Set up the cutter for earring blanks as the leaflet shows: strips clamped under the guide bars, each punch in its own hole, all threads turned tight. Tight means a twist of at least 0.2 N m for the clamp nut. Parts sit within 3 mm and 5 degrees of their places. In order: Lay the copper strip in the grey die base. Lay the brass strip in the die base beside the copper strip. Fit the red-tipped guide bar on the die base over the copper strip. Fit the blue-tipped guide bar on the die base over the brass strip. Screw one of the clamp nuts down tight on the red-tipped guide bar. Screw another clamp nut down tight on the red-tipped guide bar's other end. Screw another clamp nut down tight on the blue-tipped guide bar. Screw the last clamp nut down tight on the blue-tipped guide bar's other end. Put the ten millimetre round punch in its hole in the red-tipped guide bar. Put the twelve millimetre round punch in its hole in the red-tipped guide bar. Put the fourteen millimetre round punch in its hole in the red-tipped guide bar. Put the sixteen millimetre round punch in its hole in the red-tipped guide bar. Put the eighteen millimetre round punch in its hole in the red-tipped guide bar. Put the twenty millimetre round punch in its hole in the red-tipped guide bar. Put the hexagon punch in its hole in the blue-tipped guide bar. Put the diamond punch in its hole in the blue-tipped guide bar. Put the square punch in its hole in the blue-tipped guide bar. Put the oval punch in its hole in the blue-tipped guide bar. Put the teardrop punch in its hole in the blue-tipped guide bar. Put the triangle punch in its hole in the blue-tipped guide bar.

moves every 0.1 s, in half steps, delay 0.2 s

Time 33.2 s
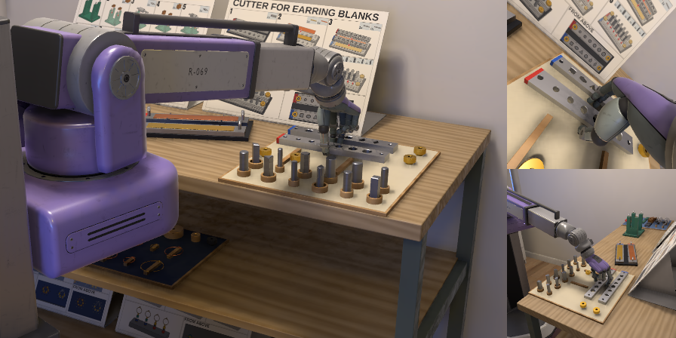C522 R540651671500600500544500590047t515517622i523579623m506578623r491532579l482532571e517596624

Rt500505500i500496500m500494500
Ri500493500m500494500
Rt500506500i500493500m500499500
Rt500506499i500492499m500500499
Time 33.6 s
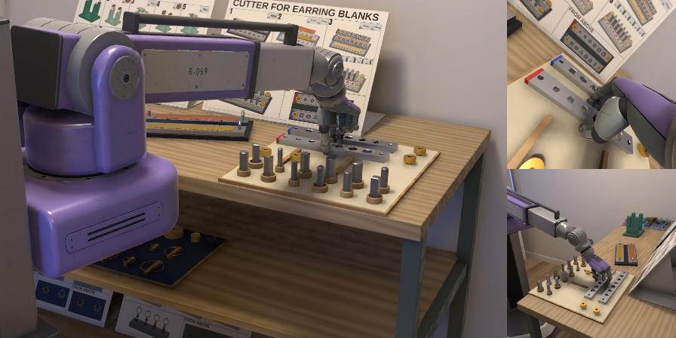C522 R540651671500600500544500590037t515521623i523576623m506571623r491532579l482532571e517596624

Rt500507499i500492500
R501500497t501507498i500495499m500494498
Rt502518494i499490498m500488497r500499496l501499497
Rt503528489i498485496m499484495l502499496
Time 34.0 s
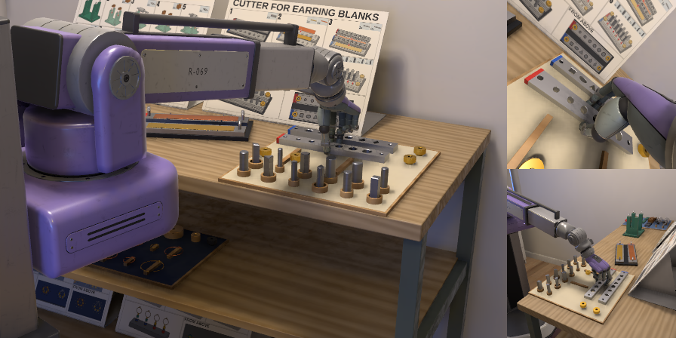C522 R540651671500600500544500590031t515524623i524570623m506571623r491532579l482532571e517596624

Rt503531487i498483495m499483494r500499496
Rt503530488r500499496l502500496
Rr500499496l501499496
R499496498r500499496l501499496
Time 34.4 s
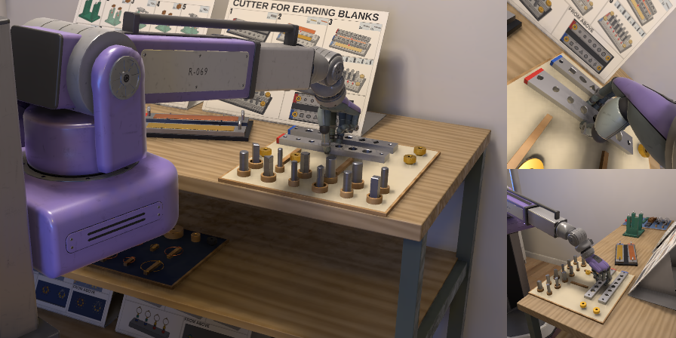C522 R540651671500600500544500590028t515525622i524568623m506568623r492531575l483531567e517596624

R499492498r500499496l501499496
R499488498r500499496l501500496
R501482497r500499496
R501474497r500499496l500500498
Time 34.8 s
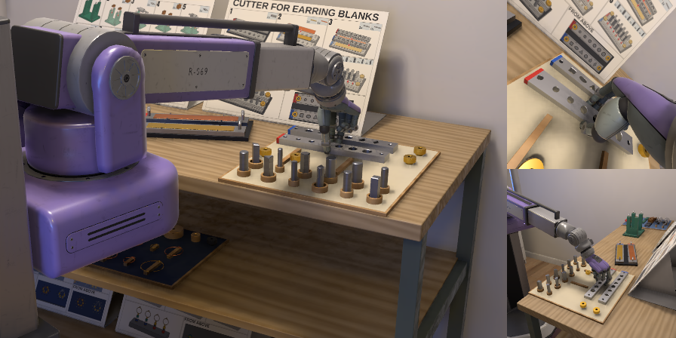C522 R540651671500600500544500590028t515525622i524568623m506568623r492530571l483530562e517596624

R500468496r500500496l500501498
R499460496
R499462498r500500497
R499468498
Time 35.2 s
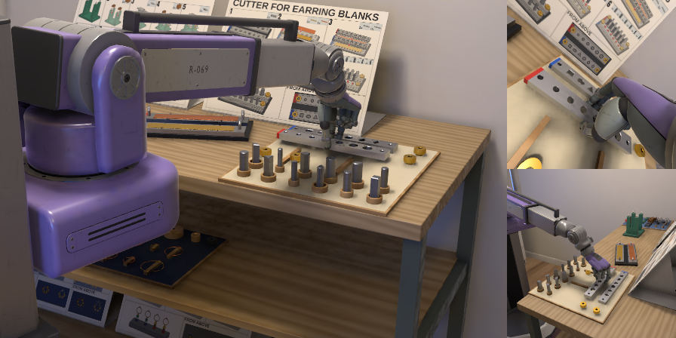C522 R540648671500600500544500590028t515525622i524568623m506568623r492529567l483530558e517593624

R499480498500502500500
R501486497
hold
hold
